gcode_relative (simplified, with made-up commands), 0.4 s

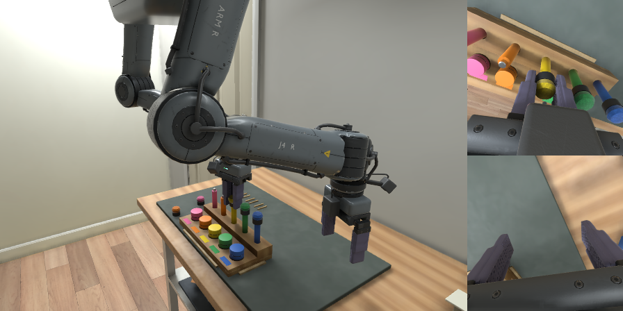R 245 -293 125, 2 0 -100, -26 -97 0, 94. L 149 4 121, -1 0 -100, 26 -97 -1, 26. Base. Camera -260 -663 527, 50 80 -32, 85 -53 -1

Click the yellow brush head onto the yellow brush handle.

T2 G91 G1 X-0.1 Y0.2 Z1.0 A0.0 B0.0 C0.0 S40.0
